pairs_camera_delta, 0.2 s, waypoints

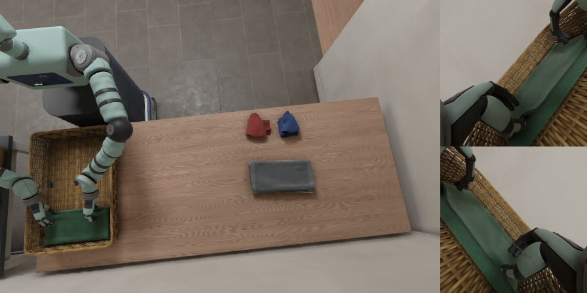R -773 328 1102, 10 51 85, 22 82 -52, 25, tips 13 21 105, 18 58 105, 4 58 105. L -577 309 1104, -2 52 85, 8 -85 52, 25, tips 12 -20 104, 18 -58 105, 3 -58 105. Base. Camera 1186, -1 -20 -98

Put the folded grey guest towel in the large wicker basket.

R: position x=-2 y=-8 z=+0 rotation rx=+1.6 ry=+0.0 rz=+0.0 grip=+7 thumb thumb_x=+0 thumb_y=-6 thumb_z=+0 index index_x=+0 index_y=+6 index_z=+0 middle middle_x=+0 middle_y=+6 middle_z=+0 | L: position x=+1 y=-8 z=+0 rotation rx=+1.6 ry=+0.5 rz=-0.1 grip=+9 thumb thumb_x=+0 thumb_y=+7 thumb_z=+0 index index_x=+0 index_y=-7 index_z=+0 middle middle_x=+0 middle_y=-7 middle_z=+0 | base forward=+0 left=+0 turn_left=+0.0
